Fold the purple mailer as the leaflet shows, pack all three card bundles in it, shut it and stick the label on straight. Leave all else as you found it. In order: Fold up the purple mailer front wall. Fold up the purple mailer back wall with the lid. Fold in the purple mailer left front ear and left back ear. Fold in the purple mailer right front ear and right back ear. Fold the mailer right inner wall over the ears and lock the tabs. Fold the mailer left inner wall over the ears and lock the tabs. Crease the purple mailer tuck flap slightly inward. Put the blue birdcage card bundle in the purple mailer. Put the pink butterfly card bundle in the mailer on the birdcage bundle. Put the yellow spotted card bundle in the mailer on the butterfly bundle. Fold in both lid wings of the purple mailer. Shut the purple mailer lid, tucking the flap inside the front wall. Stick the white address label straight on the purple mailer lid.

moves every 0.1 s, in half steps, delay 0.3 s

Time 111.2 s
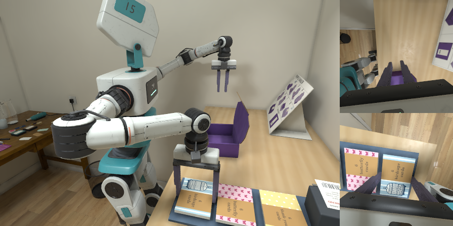C520 R517621373500600500404500529104e449547343 L573573522499600500599500484029e526528577

R500484500
R503472503
R511470515500498500500
R523474529
R536474549500496500500
R547474565500494500500
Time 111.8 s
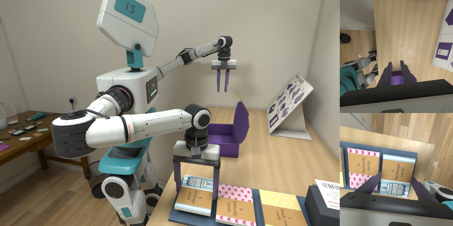C520 R518617373500600500404500529104e449546343 L573573522500600500599500484029e526528577

R553474571500492500500
R556476575500492500500
R553474576501494498500
R553474576501494498500
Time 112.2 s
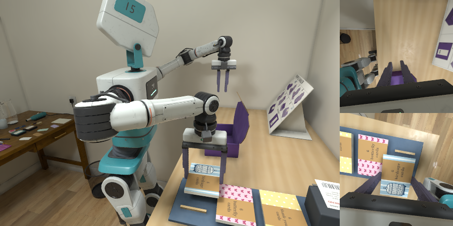C520 R526611385500600500403500525104e460539345 L573573522500600500599500484029e526528577

R551476577501494498500
R548480578501494498500
R545482581
R539486585502496501500
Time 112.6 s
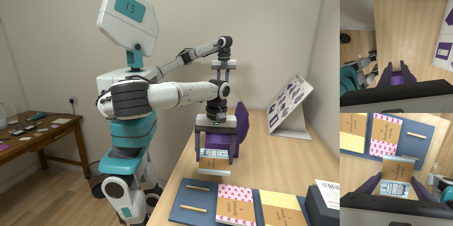C520 R537606399500600500402500521104e478531354 L573573522500600500599500484029e526528577

R533492589e559482563
R528496591501498498500e554482565
R525498592e549488565
R523500593e546494568
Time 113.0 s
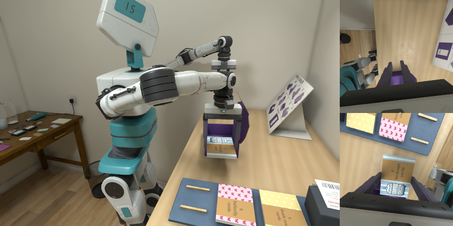C520 R548602420499600500401499517104e494527366 L573573522500600500599500484029e526528577

R521500591
R520500588
R518506578
R517510565
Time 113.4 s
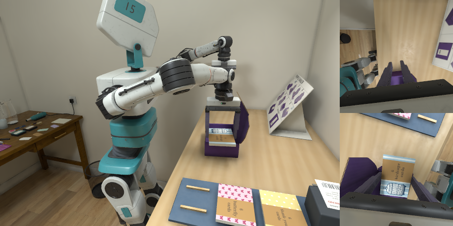C520 R552602438500600500401500516104e505524381 L573573522500600500599500484029e526528577

R516514552
R511514541
R506508522
R501502507
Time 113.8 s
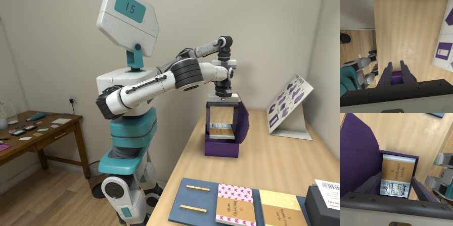C520 R557604457500600500401500516104e513525396 L573573522500600500599500484029e526528577

hold
hold
hold
R499518497500504500500
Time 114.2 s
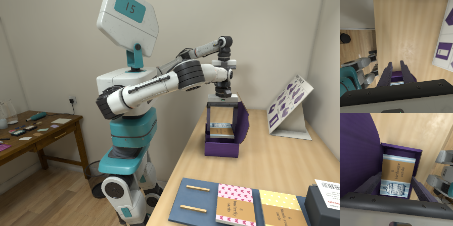C520 R558605461500600500401500516104e515527401 L573573522500600500599500484029e526528577

R499538497500506500500
R501548498500504500500
R500550500
R497548501e507516505
R500544500
